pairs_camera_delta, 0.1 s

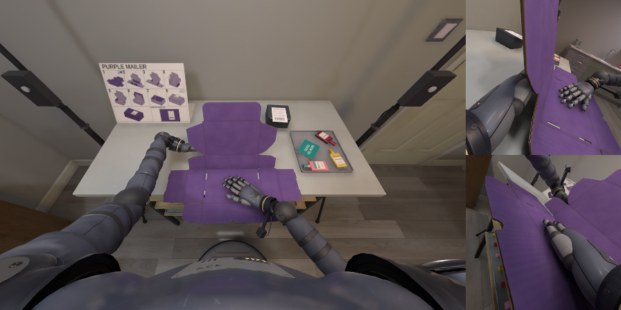R 30 196 689, -33 35 88, -70 -71 2, 30, tips 56 104 75, 27 143 97, 4 154 102, -18 145 97, -40 122 86. L -111 37 692, 56 83 -2, -81 53 -25, 29, tips 55 -105 74, 27 -143 97, 4 -154 102, -18 -144 97, -39 -121 88. Base. Head 0 54. Camera 920, 0 -58 -81

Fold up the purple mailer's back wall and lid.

R: position x=+2 y=+10 z=+8 rotation rx=-2.8 ry=+1.5 rz=-1.4 grip=-15 thumb thumb_x=+0 thumb_y=+0 thumb_z=+0 index index_x=-1 index_y=-2 index_z=+3 middle middle_x=-1 middle_y=-7 middle_z=+7 ring ring_x=+1 ring_y=-8 ring_z=+8 little little_x=+0 little_y=-2 little_z=+1 | L: position x=-3 y=+6 z=-23 rotation rx=-8.5 ry=+0.4 rz=+4.0 grip=+2 thumb thumb_x=+3 thumb_y=+2 thumb_z=+1 index index_x=+0 index_y=+0 index_z=-1 middle middle_x=+0 middle_y=+0 middle_z=+0 ring ring_x=+1 ring_y=+0 ring_z=+1 little little_x=-1 little_y=-2 little_z=-3 | base forward=+0 left=+0 turn_left=+0.0 | head pan=-0.1 tilt=+0.0
